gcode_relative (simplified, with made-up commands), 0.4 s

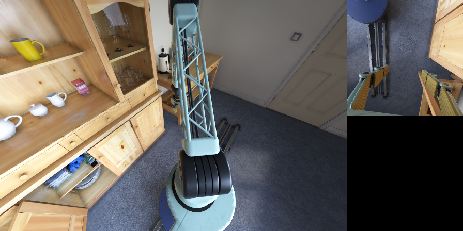R 453 -513 727, -2 -17 -99, 100 -6 -1, 120. Camera 29 148 1584, 41 -53 -74, -79 -61 0

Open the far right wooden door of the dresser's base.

G91 G1 X46.7 Y65.4 Z-3.1 A6.6 B-3.7 C-14.4 S69.8
